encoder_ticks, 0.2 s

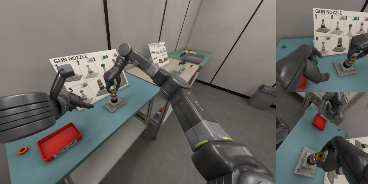R joints 101 28 -70 54 115 -97 -70, 590 -160 118, 0 0 -100, -22 98 0, 14, tips 16 28 124, 15 68 125, 7 45 63, -10 41 57, -22 42 52. L joints 109 30 -84 123 51 -85 137, 498 -14 157, 31 -60 -74, -89 -45 0, 35, tips 15 -12 124, 15 -81 125, 6 -44 74, -10 -41 66, -22 -39 59. Torso joints 189. Base. Camera 152 -46 437, 68 -44 -59, -49 -87 8
3193,2365,1251,2657,3357,945,1246,14,16,28,124,15,68,125,7,45,63,-10,41,57,-22,42,52,3289,2384,1093,3452,2623,1085,3607,35,15,-12,124,15,-81,125,6,-44,74,-10,-41,66,-22,-39,59,189,0,0,2048

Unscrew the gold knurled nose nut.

3195,2362,1250,2651,3357,942,1245,0,14,36,122,17,57,123,7,45,63,-10,42,57,-22,42,51,3289,2384,1093,3452,2623,1085,3607,35,15,-12,124,16,-81,125,6,-44,74,-10,-40,66,-21,-39,59,189,0,0,2048
